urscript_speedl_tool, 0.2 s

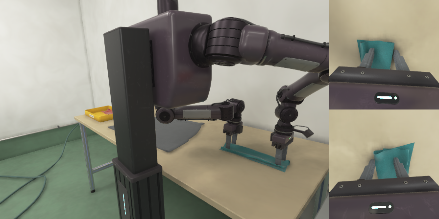R 480 442 773, -2 100 -2, -75 -3 -66, 46. L 322 442 949, -7 100 4, 73 3 68, 47. Base. Camera 455, -1 24 97, 100 5 0

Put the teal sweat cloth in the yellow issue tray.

speedl(in_tool([0.000, -0.001, 0.002, -0.03, 0.00, 0.00]), a=5) # right
rq_move(159) # right
speedl(in_tool([0.000, 0.000, 0.000, 0.00, 0.00, 0.00]), a=5) # left
rq_move(154) # left
set_base([0.000, 0.000, 0.00])
